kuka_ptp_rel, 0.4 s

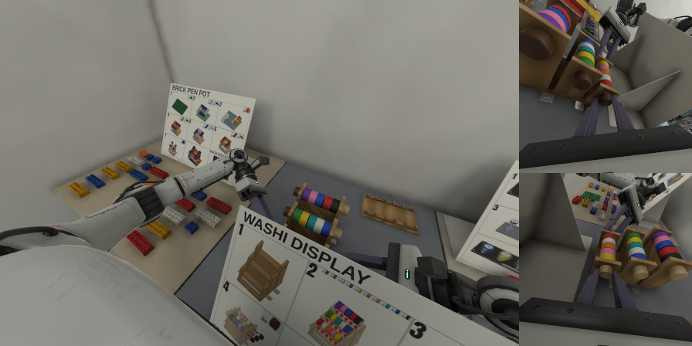R joints 50 51 -69 115 -88 44 -45, 404 -19 62, 9 79 -61, 99 -2 12, 30. L joints 44 40 -44 71 -62 101 -44, 408 155 61, -45 -78 -44, -70 0 71, 31. Torso joints 384. Base. Camera 143 43 514, 67 39 -63, 51 -86 0

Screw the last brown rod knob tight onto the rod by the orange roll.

R: PTP_REL {A1 -0.04, A2 0.06, A3 0.00, A4 0.07, A5 -0.02, A6 -0.05, A7 -0.01}
R: GRIP(19.6)
L: PTP_REL {A1 0.13, A2 0.06, A3 0.03, A4 -0.09, A5 0.24, A6 0.27, A7 0.22}
L: GRIP(20.9)
